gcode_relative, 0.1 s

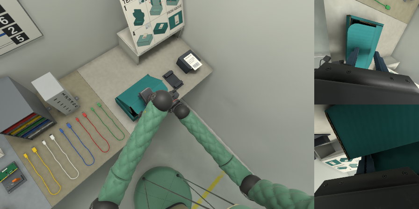R 740 -161 103, 96 25 -11, -24 97 9, 3. L 665 -23 196, 44 15 -89, 84 27 46, 45. Base. Camera 411 127 956, 25 -25 -93, -40 -91 14

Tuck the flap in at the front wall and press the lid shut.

T1 G91 G1 X0.0 Y0.0 Z0.0 A0.0 B0.0 C0.0 S4.1
T2 G91 G1 X3.5 Y1.4 Z-5.4 A-0.2 B0.6 C0.0 S44.6
